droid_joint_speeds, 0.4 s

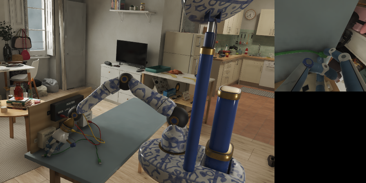R joints 2 61 34 82 -25 18 -31, 651 294 13, 32 43 -84, 35 77 53, 23, tips 0 28 103, 16 10 149, -10 6 145. Torso joints 512. Base. Camera -215 1099 710, 41 -87 -27, -89 -44 8

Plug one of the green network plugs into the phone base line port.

[0.05, -0.29, 0.05, 0.25, 0.06, 0.02, 0.07, 0.93, 0.000, 0.000, 0.000, 0.000, 0.000, 0.000, -0.006, -0.003, 0.008, 0.000, 0.000, 0.000, 0.000]
